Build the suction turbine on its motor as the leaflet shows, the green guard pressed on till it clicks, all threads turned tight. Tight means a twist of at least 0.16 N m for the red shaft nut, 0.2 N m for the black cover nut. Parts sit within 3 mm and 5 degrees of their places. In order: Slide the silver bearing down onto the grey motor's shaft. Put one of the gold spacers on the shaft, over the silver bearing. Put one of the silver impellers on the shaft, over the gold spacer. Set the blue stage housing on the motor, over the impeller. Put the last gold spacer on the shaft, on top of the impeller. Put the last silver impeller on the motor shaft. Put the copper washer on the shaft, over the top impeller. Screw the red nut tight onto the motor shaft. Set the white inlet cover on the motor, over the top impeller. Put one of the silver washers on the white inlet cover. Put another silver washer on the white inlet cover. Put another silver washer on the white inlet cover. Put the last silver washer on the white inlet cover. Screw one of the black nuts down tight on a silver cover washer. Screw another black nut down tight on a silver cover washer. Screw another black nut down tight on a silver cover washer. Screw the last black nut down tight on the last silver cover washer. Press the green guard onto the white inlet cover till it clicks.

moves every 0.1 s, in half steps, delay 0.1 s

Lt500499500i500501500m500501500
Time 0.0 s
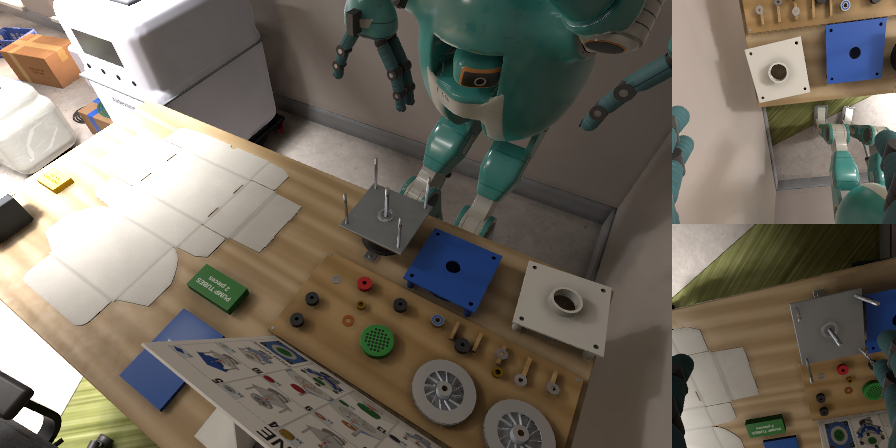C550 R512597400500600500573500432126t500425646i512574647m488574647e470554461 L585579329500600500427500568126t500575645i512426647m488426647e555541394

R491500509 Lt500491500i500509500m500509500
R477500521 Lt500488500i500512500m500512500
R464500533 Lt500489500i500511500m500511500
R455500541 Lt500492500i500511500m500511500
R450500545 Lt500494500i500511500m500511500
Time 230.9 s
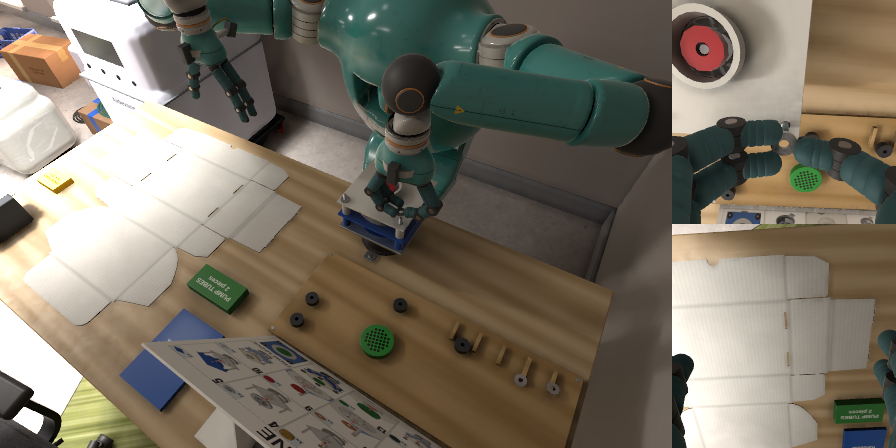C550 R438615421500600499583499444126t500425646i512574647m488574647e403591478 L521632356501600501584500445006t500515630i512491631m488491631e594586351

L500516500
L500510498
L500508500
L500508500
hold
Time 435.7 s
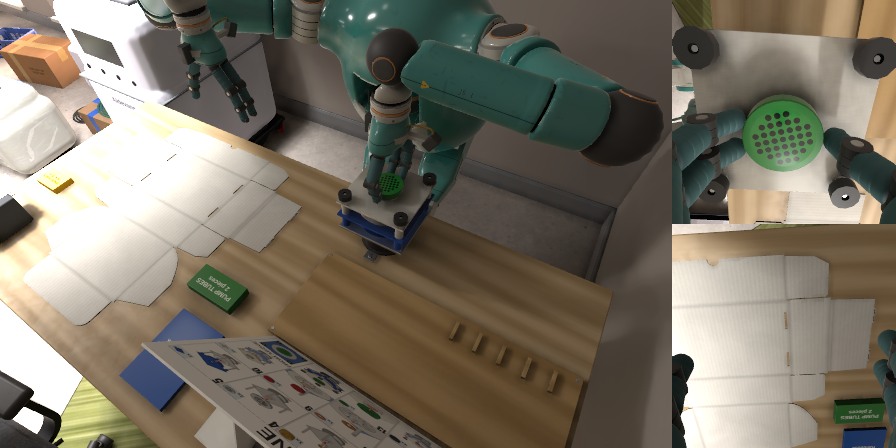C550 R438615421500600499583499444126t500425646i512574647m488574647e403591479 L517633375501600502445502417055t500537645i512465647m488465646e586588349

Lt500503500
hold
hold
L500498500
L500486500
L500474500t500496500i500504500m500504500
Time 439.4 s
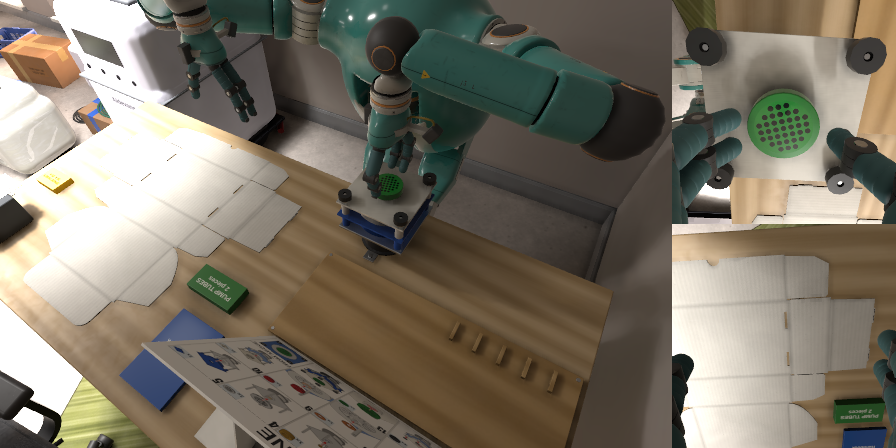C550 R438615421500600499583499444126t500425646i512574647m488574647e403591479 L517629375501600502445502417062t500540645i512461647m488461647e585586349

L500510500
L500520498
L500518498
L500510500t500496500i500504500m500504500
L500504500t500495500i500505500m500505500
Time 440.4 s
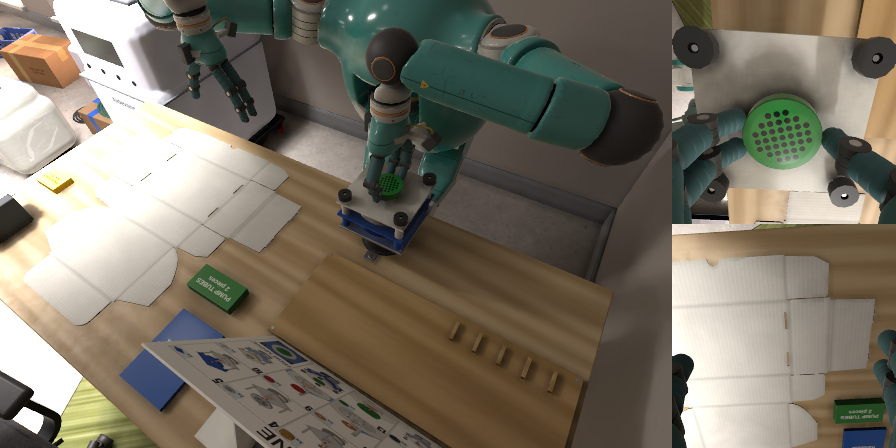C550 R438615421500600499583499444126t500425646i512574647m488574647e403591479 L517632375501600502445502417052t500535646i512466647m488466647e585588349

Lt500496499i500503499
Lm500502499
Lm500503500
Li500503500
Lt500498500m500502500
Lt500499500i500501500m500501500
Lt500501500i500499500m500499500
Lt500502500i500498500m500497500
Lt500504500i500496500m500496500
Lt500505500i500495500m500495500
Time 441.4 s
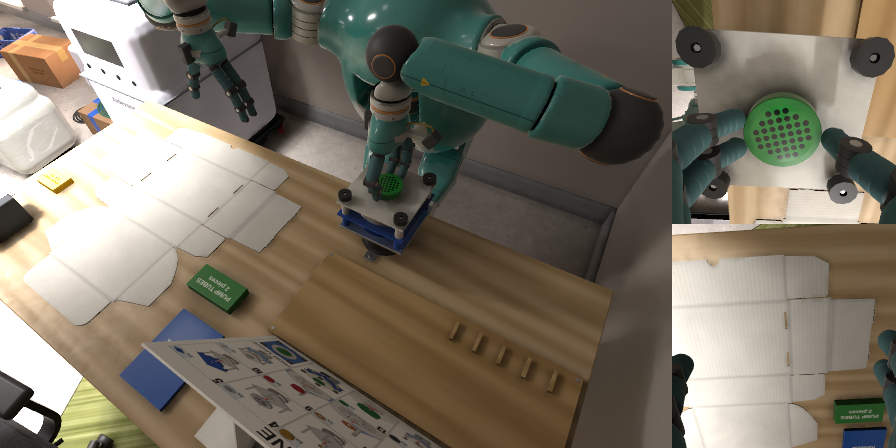C550 R438615421500600499583499444126t500425646i512574647m488574647e403591479 L517632375501600502445502416054t500536645i512465647m488465647e585587349

hold
Lt500503500
hold
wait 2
L500504500
L500508500t500496500i500504500m500504500
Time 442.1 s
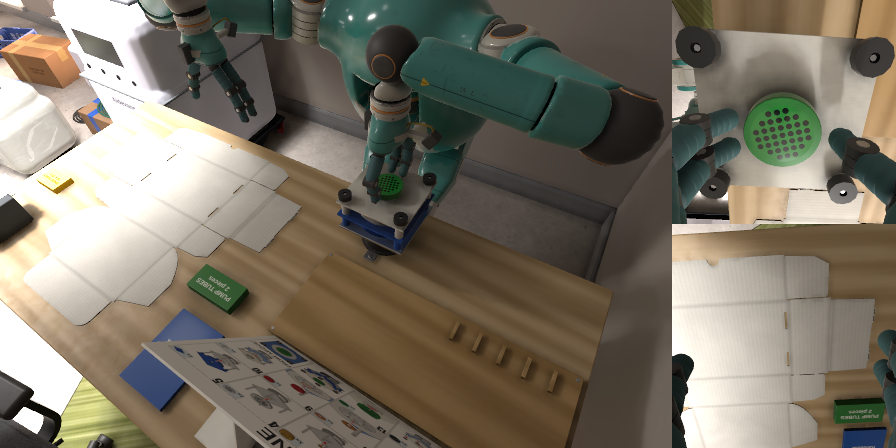C550 R438615421500600499583499444126t500425646i512574647m488574647e403591479 L517632375501600502445502417063t500541645i512460647m488461647e585587349

Lt500495500i500505500m500505500
Lt500495500i500505500m500505500
Lt500495500i500505500m500505500
Lt500495500i500505500m500505500
Lt500499500i500501500m500501500
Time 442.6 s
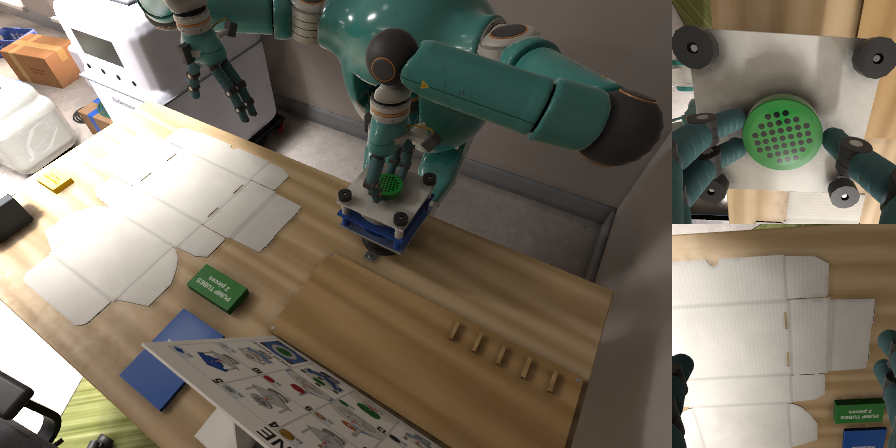C550 R438615421500600499583499444126t500425646i512574647m488574647e403591479 L517633375501600502445502417052t500535645i512466647m488466647e585588349

Lt500497499i500503499m500502499
hold
Lm500503499
hold
hold
L500498500
L500496500
L500494498
hold
L500496500
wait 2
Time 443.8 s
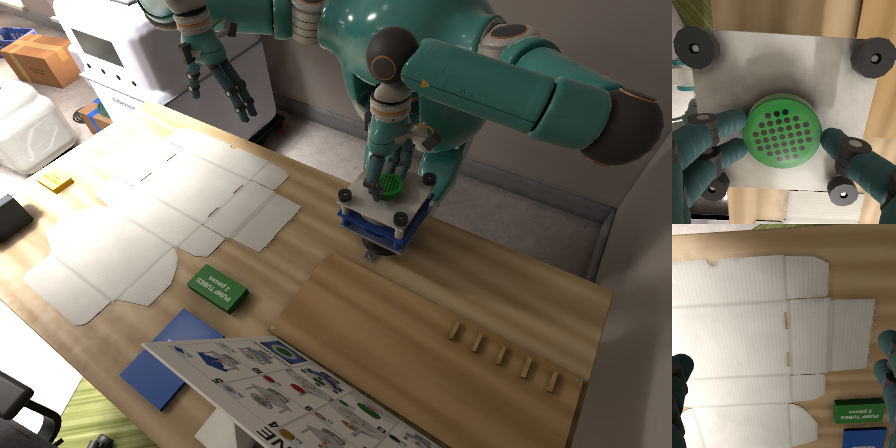C550 R438615421500600499583499444126t500425646i512574647m488574647e403591479 L517632375501600502445502416052t500535645i512466647m488466646e585588349

hold
Lt500498500i500502500m500502500
Lt500501500i500499500m500499500
Lt500502500i500498500m500498500
Lt500503500i500497500m500497500
Lt500504500i500496500m500496500
Lt500504500i500496500m500496500
Lt500503500
Lm500498500
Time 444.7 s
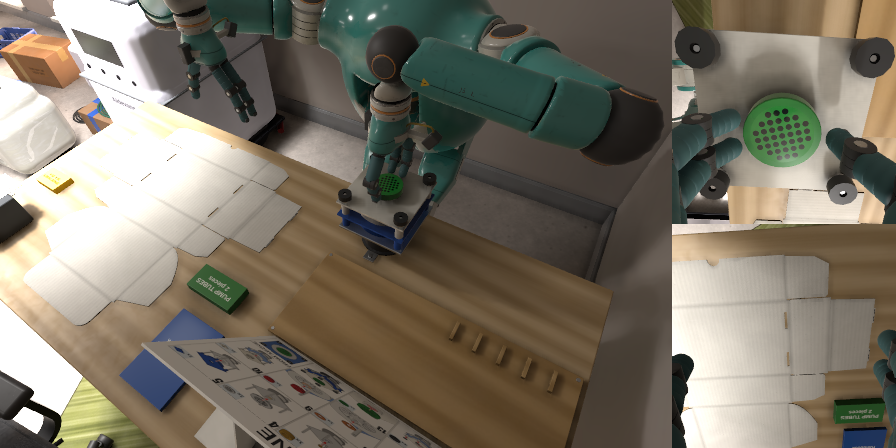C550 R438615421500600499583499444126t500425646i512574647m488574647e403591479 L517632375501600502445502417061t500540645i512461647m488461646e585587349

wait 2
L500484500t500508500i500492500m500492500
L502466500t500517500i500484500m500484500
L509444507t500524500i500477500m500477500
L518426514t500526500i500475500m500474500e506462511
L525416519t500516501m500483500e512454514
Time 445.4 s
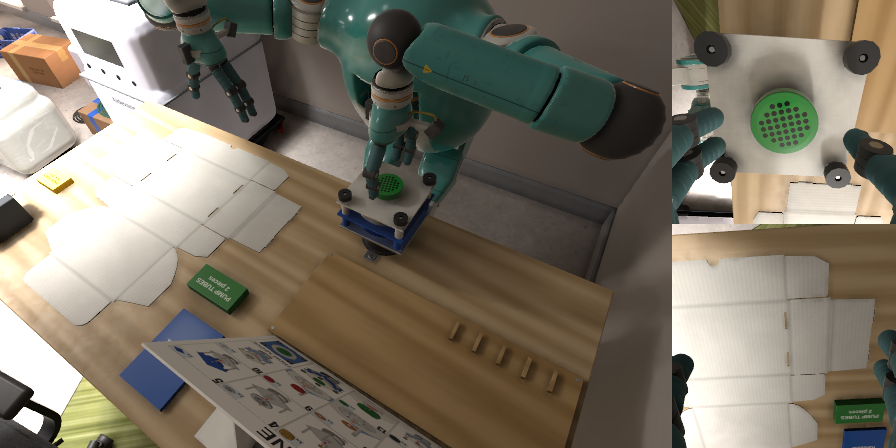C550 R438615421500600499583499444126t500425646i512574647m488574647e403591479 L518624375501600502445502417093t500556646i512446647m488446647e585585350

L531414522i500489499m500489499e519444522
L534416524t500504500e519446524
L532424524m500498500e519452524
L525442517e517462520
L516462510e510476513
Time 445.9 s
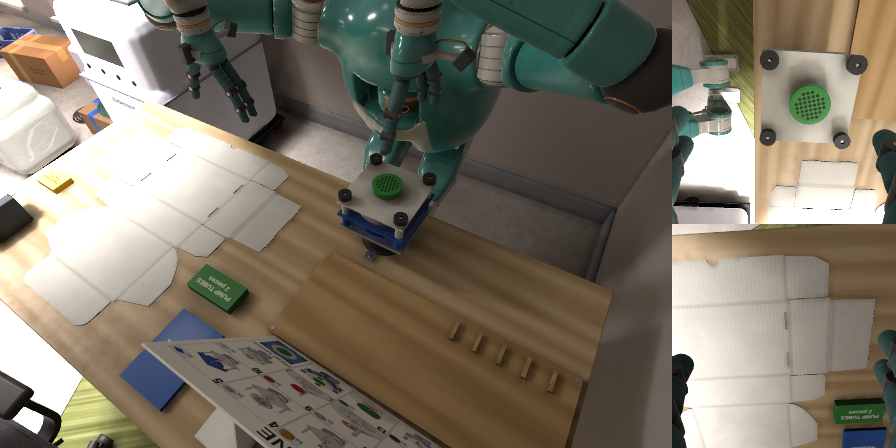C550 R438615421500600499583499444126t500425646i512574647m488574647e403591479 L526601381501600502445502417126t500574646i512426646m488426646e590571355

L507482505
hold
L500500500
hold
hold
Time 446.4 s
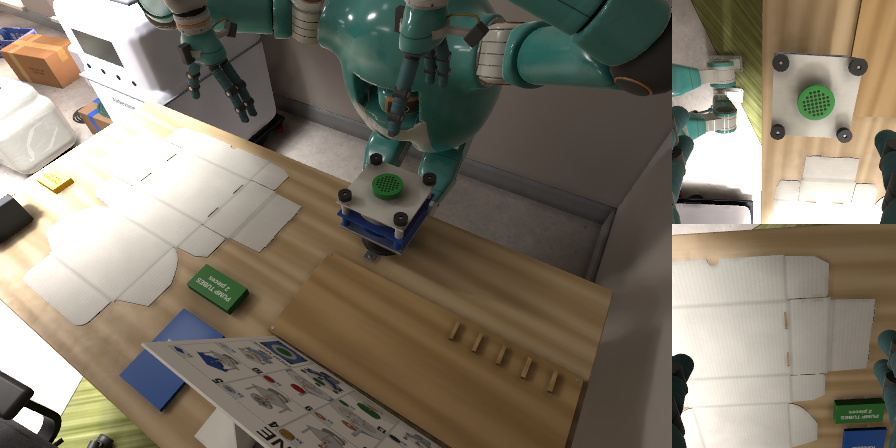C550 R438615421500600499583499444126t500425646i512574647m488574647e403591479 L528596382501600502445502417126t500575646i512426646m488426647e591567357

hold
hold
hold
hold
hold
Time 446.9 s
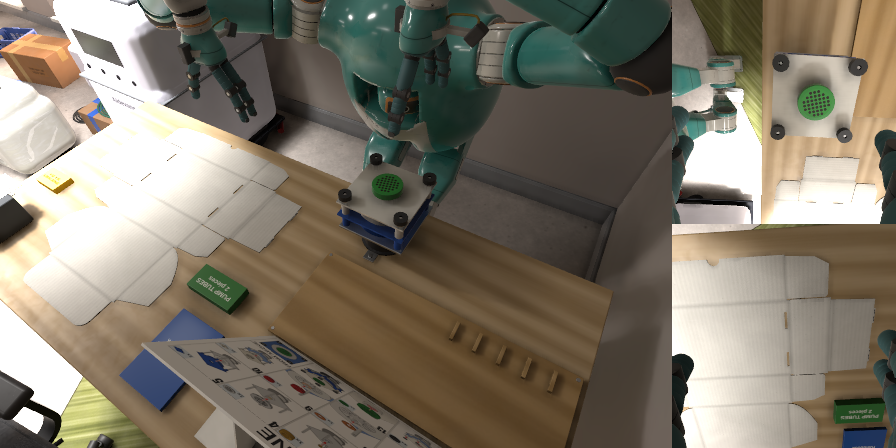C550 R438615421500600499583499444126t500425646i512574647m488574647e403591479 L528596382501600502445502417126t500575646i512426646m488426647e591567357

done
